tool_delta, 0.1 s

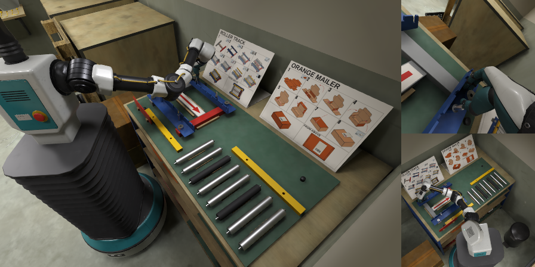R -84 692 1106, -1 100 0, -71 0 71, 24, tips 16 29 124, 24 67 126, 7 69 126, -10 42 58, -22 41 53. Base. Camera 757, -5 73 68, 100 6 0

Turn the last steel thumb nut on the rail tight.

R488500501500500500497t500500500i500499500m499494498r500500499l500500499 B500500500
